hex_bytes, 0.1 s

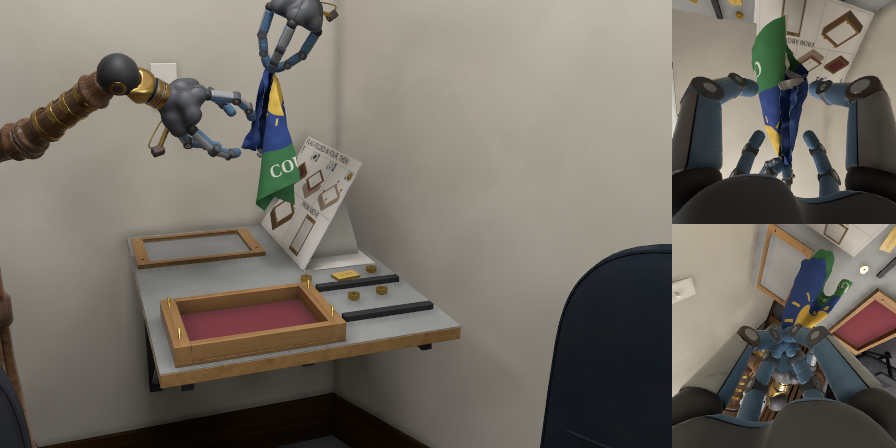R -142 88 1579, -44 88 15, -1 17 -99, 1, tips 0 -11 179, 10 -2 178, 0 10 180, -11 2 179. L -233 233 1509, 69 47 55, -70 62 35, 100, tips 0 59 179, 60 0 179, 0 -60 179, -60 0 179. Base. Camera 587, 0 29 96, 100 -1 0

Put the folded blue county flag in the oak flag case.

800800800800800800FFF8008008008008008008008008008008008007DF7ED8548008008009A58007CB8017DA800801800830801830800801800800800
